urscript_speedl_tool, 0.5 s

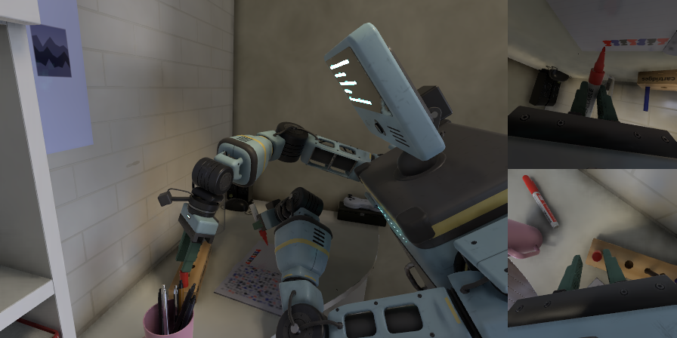R -147 393 592, -30 94 -17, -49 0 87, 36. L 32 409 822, -51 59 62, -77 1 -64, 17. Base. Camera 496, 1 27 96, 100 -3 0

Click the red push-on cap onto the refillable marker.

speedl(in_tool([-0.028, 0.014, 0.051, 0.03, -0.01, -0.01]), a=5) # right
rq_move(171) # right
speedl(in_tool([-0.011, 0.057, -0.025, -0.16, -0.39, 0.42]), a=5) # left
rq_move(238) # left
set_base([0.000, 0.000, 0.000])
